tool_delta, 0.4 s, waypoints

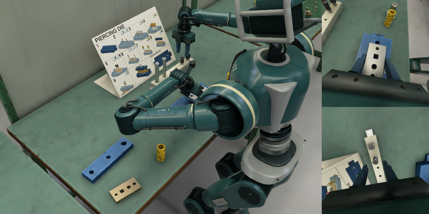R 112 918 1402, -1 100 0, 75 0 -66, 43. L 162 931 1109, 43 74 51, 76 1 -65, 52. Base. Camera 1834, 0 68 73, 100 0 0

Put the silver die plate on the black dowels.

R500500500500500500500 L496500504501499499491 B499500500
